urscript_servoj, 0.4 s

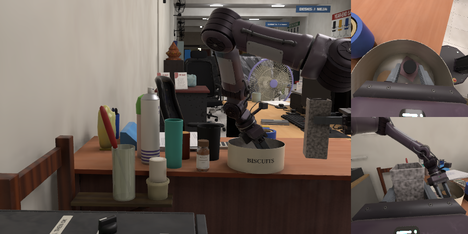R joints 69 25 -112 131 25 -22 -127, 266 210 205, 17 99 -3, 99 -17 0, 60. L joints -40 115 9 105 -23 34 56, 467 304 49, 16 -57 -81, -97 -26 -1, 47. Torso joints 624. Camera -813 597 376, 99 2 -16, 2 -100 1
servoj([1.1968, 0.4395, -1.9469, 2.2788, 0.4284, -0.3782, -2.2180]) # right
rq_move(116) # right
servoj([-0.7002, 2.0088, 0.1610, 1.8295, -0.4073, 0.5856, 0.9709]) # left
rq_move(146) # left
set_torso([0.624])

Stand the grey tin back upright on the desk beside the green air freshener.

servoj([1.1968, 0.4397, -1.9468, 2.2792, 0.4294, -0.3778, -2.2185]) # right
rq_move(139) # right
servoj([-0.2904, 1.8996, 0.0236, 1.9453, -0.6273, 0.5512, 1.0750]) # left
rq_move(60) # left
